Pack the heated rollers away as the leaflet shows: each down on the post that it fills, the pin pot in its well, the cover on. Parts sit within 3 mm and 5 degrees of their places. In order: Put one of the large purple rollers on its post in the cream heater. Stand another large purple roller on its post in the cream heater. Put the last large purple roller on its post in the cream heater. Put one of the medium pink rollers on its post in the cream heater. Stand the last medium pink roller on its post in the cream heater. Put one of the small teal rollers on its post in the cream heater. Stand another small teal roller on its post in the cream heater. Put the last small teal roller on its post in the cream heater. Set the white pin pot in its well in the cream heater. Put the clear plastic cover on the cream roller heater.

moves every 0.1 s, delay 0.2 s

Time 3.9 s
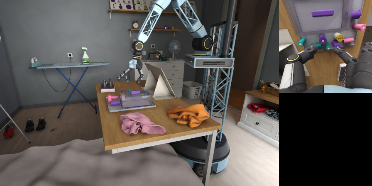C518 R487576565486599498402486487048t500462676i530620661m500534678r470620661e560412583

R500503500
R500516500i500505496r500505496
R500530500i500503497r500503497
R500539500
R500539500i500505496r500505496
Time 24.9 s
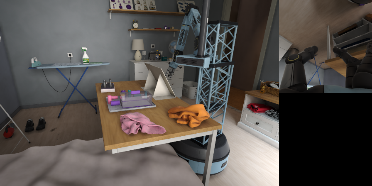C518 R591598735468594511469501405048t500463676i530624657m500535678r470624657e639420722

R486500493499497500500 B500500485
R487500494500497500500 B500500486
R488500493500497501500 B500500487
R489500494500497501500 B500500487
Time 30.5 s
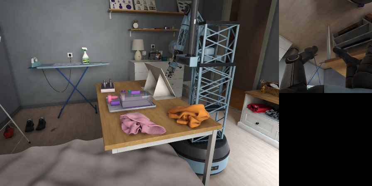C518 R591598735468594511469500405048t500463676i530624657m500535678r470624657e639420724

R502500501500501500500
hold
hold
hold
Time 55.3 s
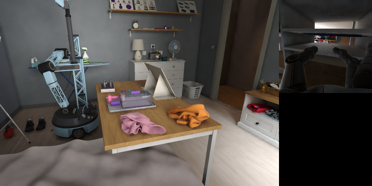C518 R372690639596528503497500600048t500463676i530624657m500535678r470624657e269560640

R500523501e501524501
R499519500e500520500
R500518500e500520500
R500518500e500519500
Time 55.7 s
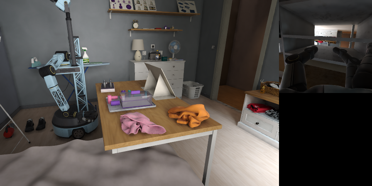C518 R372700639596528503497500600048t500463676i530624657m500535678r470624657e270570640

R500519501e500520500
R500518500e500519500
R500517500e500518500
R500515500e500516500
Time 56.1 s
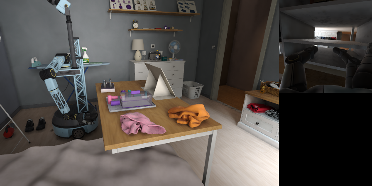C518 R372707639596528503497500600048t500463676i530624657m500535678r470624657e270577640

R500515500e500516500
R500516500e500517500
R500516500e500517500
R500516500e501517500
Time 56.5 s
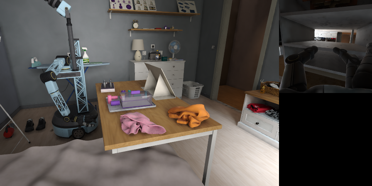C518 R372713639596528503497500600048t500463676i530624657m500535678r470624657e269584640

R500516500e501517500
R500516500e500517500
R499515500e500516499
R499518500e500519499
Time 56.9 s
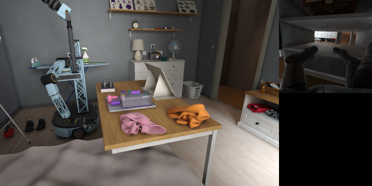C518 R373720639596528503497500600048t500463676i530624657m500535678r470624657e270590640

R500523500e500524500
R500522501e500523500
R500522501e500523500
R500521500e500522500
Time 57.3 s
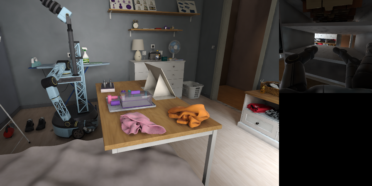C518 R372727639596528503497500600048t500463676i530624657m500535678r470624657e270598640

R500520500e500521500
R500519500e500520500
R500520500e501521500
R500521500e501522500
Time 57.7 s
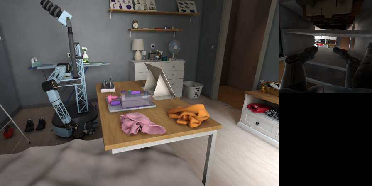C518 R372737639596528503497500600048t500463676i530624657m500535678r470624657e269606640

R500520500e500522500
R500519500e500520500
R500519500e500520500
R500519500e500520500
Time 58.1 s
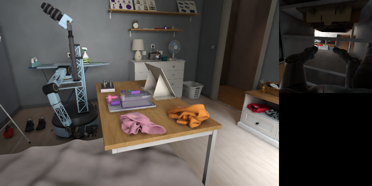C518 R372744639596528503497500600048t500463676i530624657m500535678r470624657e270615640

R500520501e500521500
R500519500e500520500
R500519500e500520500
R500518500e500519500
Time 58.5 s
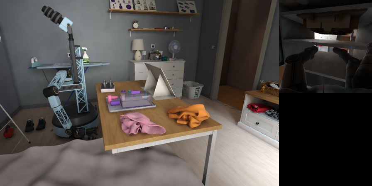C518 R372753639596528503497500600048t500463676i530624657m500535678r470624657e269623640

R500518500e500519500
R500518500e501519500
R500519500e501519500
R500519500e500520500
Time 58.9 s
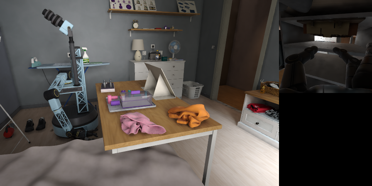C518 R372760639596528503497500600048t500463676i530624657m500535678r470624657e269630640

R500519500e500520500
R499517500e499518499
R500520500e500521500
R500519500e500520500
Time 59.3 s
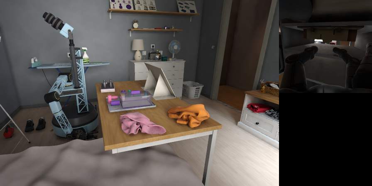C518 R372768639596528503497500600048t500463676i530624657m500535678r470624657e269638640

R500519501e501520500
R500518500e500519499
R500518500e499519499
R500513500e499515499
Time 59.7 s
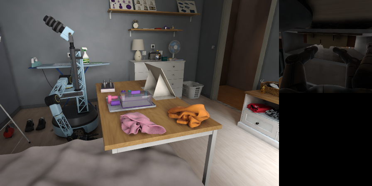C518 R372776639596528503497500600048t500463676i530624657m500535678r470624657e270645640

R500509500e500511499
R500506500
R500504500
hold
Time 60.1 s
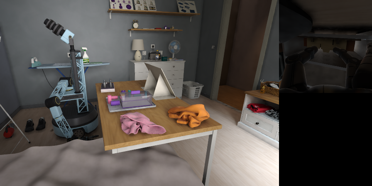C518 R372781639596528503497500600048t500463676i530624657m500535678r470624657e269651640

R500501500
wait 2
R494494495500501500500
R487487489500503501500
R477478479500505502500
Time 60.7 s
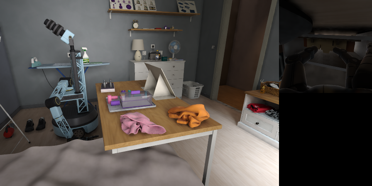C518 R372781639596528503497500600048t500463676i530624657m500535678r470624657e269652640

R470473474500507503500
R461467466500510504500
R456466464501511505500
R452466463501512505500e474452497
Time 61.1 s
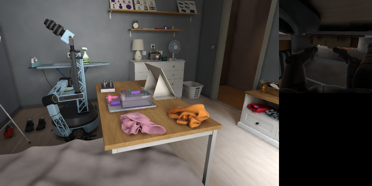C518 R365774632595530496504500600048t500463676i530624657m500535678r470624657e262643637

R451468463501513505500e488450500
R450470464501514505500e490451502
R449473465502514505500e491454504
R446475466502515506500e495456505
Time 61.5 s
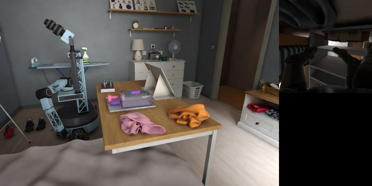C518 R346761617591537481520500598048t500463676i530624657m500535678r470624657e252623636

R445477468502515506500e502457506
R442477471502516506500e499459507
R440480473503516506500e498463508
R439481476504517506500e498467508
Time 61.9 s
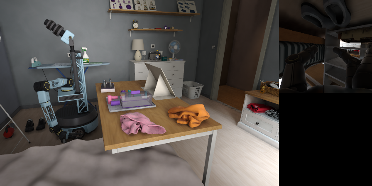C518 R328752604583544467537500593048t500463676i530624657m500535678r470624657e250605638

R439482479504517506500e498468509
R437483482504517505500e501469509
R435484485504517505500e498472509
R435485489505518505500e500474509
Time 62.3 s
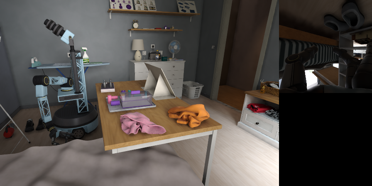C518 R300743592568553450559499581048t500463676i530624657m500535678r470624657e249591641

R434486492505518506500e496475510
R434488496506518505500e501477509
R432488499506518505500e497478509
R433489503507518504500e501480509
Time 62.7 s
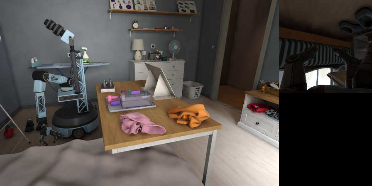C518 R274737586551561440576499564048t500463676i530624657m500535678r470624657e247581645

R432489507507519504500e501481509
R434490511507519504500e502482509
R435490515508519504500e502484508
R436491519508519503500e500485508
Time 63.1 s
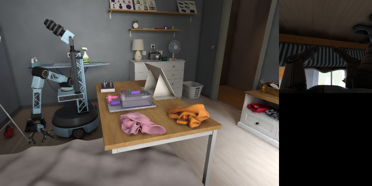C518 R249733586535568435588499547048t500463676i530624657m500535678r470624657e246573649

R437491523508519502500e500486507
R437491528508519502500e499488507
R440492531508519501500e499489506
R442492535509519501500e501491505
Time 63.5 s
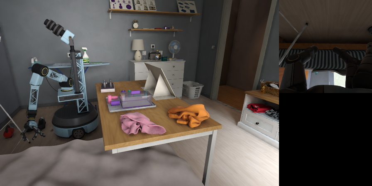C518 R223729592515576436598499522048t500463676i530624657m500535678r470624657e245566652

R444493537509519500500e500492504
R446493541509520500500e500494504
R448493544509520499500e499495503
R451493548509520499500e498496503
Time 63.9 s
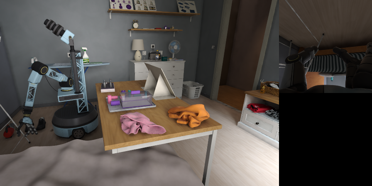C518 R196726606497583445600499493048t500463676i530624657m500535678r470624657e244562654

R454493551508520498500e500499500
R458494554508520497500e499501500
R461494555508519497500e499504498
R464495558508520496500e500508495
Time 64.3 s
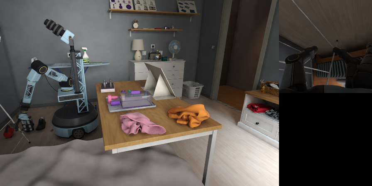C518 R175723625485589457594499466048t500463676i530624657m500535678r470624657e242561655

R468495560508520496500e501512492
R472496563508519495500e500517490
R475496564507519495500e497521489
R478498564507518495500e496527486
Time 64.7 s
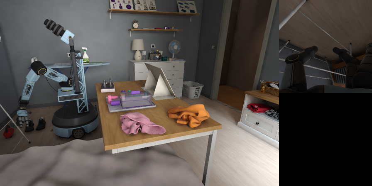C518 R160720648481594471581499442048t500463676i530624657m500535678r470624657e241563654

R482498564506517495500e496536483
R485499561505515495500e498547479
R488500556504514495500e498555478
R491501544503511496500e498553481
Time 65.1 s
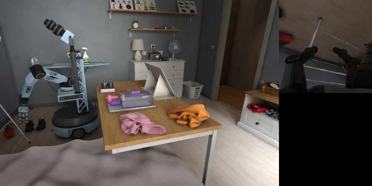C518 R150719673482597484564499423048t500463676i530624657m500535678r470624657e239573649

R494501532502507498500e498542487
R497501518502503499500e499524493
Re500510497
hold
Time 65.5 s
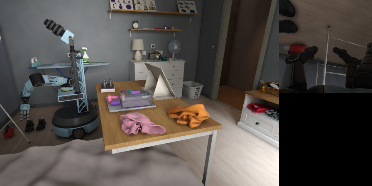C518 R146719691485598490552499414048t500463676i530624657m500535678r470624657e238592642

R501501499500500500500
hold
R500500500
hold
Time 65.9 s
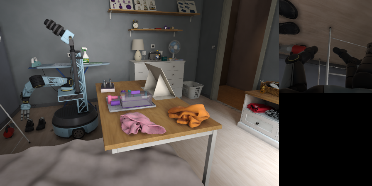C518 R146719694485599491550500414048t500463676i530624657m500535678r470624657e238595641

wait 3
R500498500
R500493500e501494500
R500486500e500486500
R500478500e500479500
R500473500e501473501
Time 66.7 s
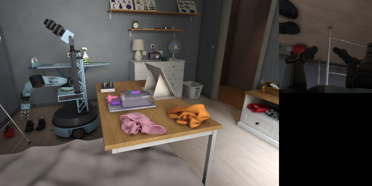C518 R146717694485599491550500414048t500463676i530624657m500535678r470624657e238594641

R500473500e501473501
R500474500e501475501
R500478500e500479500
R500479500e500479500
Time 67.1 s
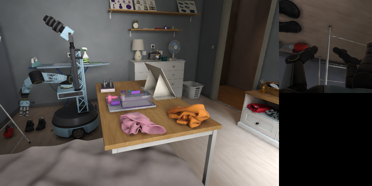C518 R146707694485599491550500414048t500463676i530624657m500535678r470624657e238584641

R500480500e499480500
R500478500e500479500
R500479500e500479500
R500481500e499480500
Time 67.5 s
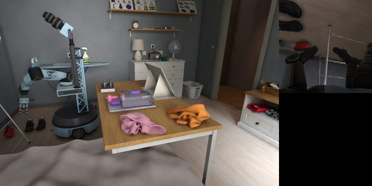C518 R146698694485599491550500414048t500463676i530624657m500535678r470624657e239575641

R500486501e498485499
hold
hold
hold
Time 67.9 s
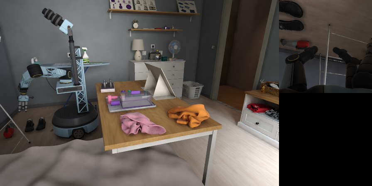C518 R146692694485599491550500414048t500463676i530624657m500535678r470624657e238568641

hold
hold
hold
B497500500
B489500500
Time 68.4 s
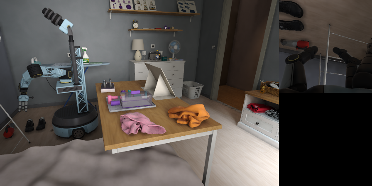C518 R146692694485599491550500414048t500463676i530624657m500535678r470624657e238567641

R500499500 B478500500
B466500500
B456500499
B446500499
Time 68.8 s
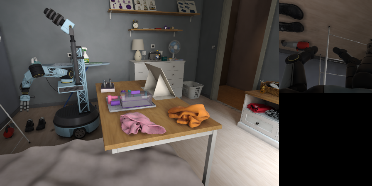C518 R151692696486599491550500414048t500463676i530624657m500535678r470624657e242567643

B438500499
B432500499
B429500499
B428500499
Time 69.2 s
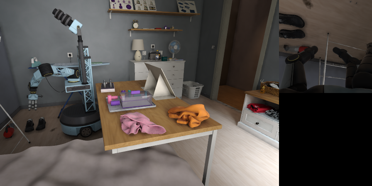C518 R171692706486599491550500413048t500463676i530624657m500535678r470624657e260567652

B428500500
B430500499
B434500499
B441500499
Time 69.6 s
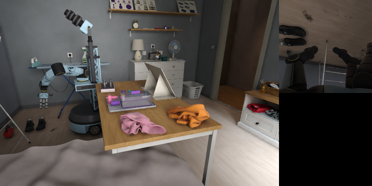C518 R196692718485599491550500413048t500463676i530624657m500535678r470624657e285567664

B450500500
B460500500
B470500500
B482500500
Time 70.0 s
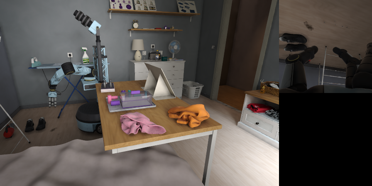C518 R217691728485599491550500413048t500463676i530624657m500535678r470624657e307567674

B492500499
B492500498
R500500500 B484500496
B472500494
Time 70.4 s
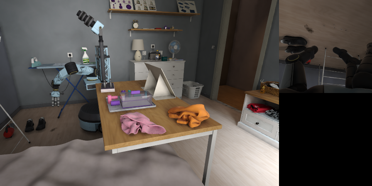C518 R223692731485599491550500413048t500463676i530624657m500535678r470624657e315567677

B462500491
B453501488
B445501486
B438501485
